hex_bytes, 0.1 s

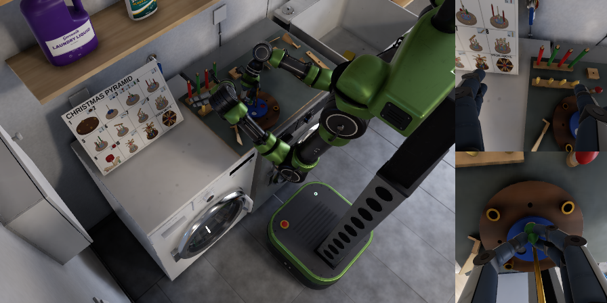R 116 1262 1027, 7 100 0, 72 -5 70, 4, tips 0 -11 145, 12 11 147, -12 8 147. L -58 1093 916, -49 71 51, 73 0 69, 126, tips 0 75 145, 12 -74 147, -12 -74 147. Base. Camera 2198, 1 86 51, 100 -1 0

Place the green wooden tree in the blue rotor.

8008017F4800800800FFF8007DA80D80083381A80083381A800800800800800800000800800800800800800800800800800800800
